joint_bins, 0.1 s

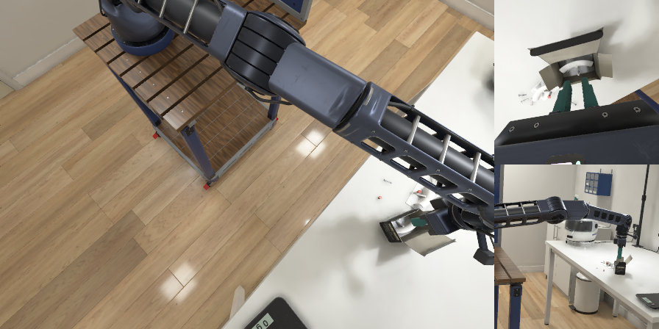R joints -87 77 40 30 -40 79 -139, 36 942 103, 0 0 -100, 90 -43 0, 20. Camera 394 648 719, -23 -21 -95, -69 72 1

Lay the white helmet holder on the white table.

128 128 128 128 128 128 128 46
